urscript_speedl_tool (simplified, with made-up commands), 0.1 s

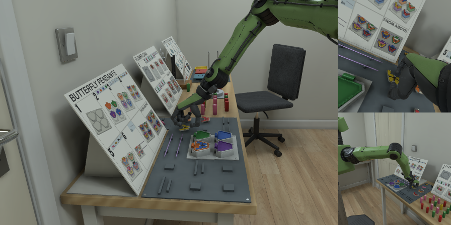R 41 413 1010, -8 99 -14, -96 -4 27, 17, tips 17 24 106, 17 70 108, 6 43 74, -10 40 66. Base. Camera 421, -2 32 95, 100 6 0

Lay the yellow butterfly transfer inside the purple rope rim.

speedl(in_tool([0.001, -0.001, 0.018, 0.12, -0.06, 0.08]), a=5)
rq_move(209)
set_thumb([0.000, 0.000, 0.000])
set_index([0.000, 0.000, 0.000])
set_middle([0.000, 0.000, 0.000])
set_ring([0.000, 0.000, 0.000])
set_base([0.000, 0.000, 0.00])
